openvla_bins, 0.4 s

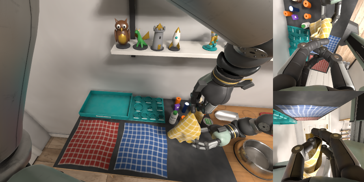R 261 229 535, -94 33 13, 15 69 -71, 0, tips 0 -4 145, 23 -8 143, 0 11 149, -23 -6 143. L 216 56 408, 2 59 80, -1 80 -59, 0, tips 0 -6 139, 23 15 138, 0 -16 152, -23 15 139. Base. Camera 651, 0 -72 -69

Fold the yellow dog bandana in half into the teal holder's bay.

165 122 116 131 146 129 0 128 128 128 128 128 128 128 128 128 128 128 128 123 131 132 128 128 128 0 128 128 128 128 128 128 128 128 128 128 128 128 128 128 128
